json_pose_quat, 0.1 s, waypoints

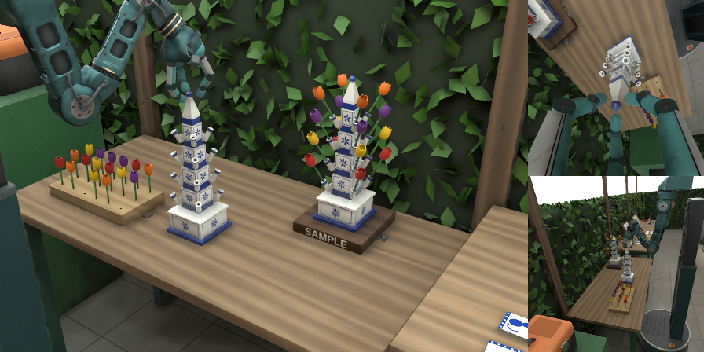R 405 -111 381, 18 8 -98, -51 86 -3, 33, tips 0 -25 153, 21 12 152, -22 13 152. Base. Camera -561 -1070 836, 71 54 -45, 60 -80 -1
{"arm": {"position": [0.405, -0.111, 0.381], "rotation": [0.100, -0.267, 0.959, 0.014], "gripper": 0.033, "thumb": [0.000, -0.025, 0.153], "index": [0.021, 0.012, 0.152], "middle": [-0.022, 0.013, 0.152]}, "base": [0.000, 0.000, 0.000]}

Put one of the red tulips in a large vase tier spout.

{"arm": {"position": [0.406, -0.104, 0.396], "gripper": 0.034, "index": [0.022, 0.013, 0.153]}}
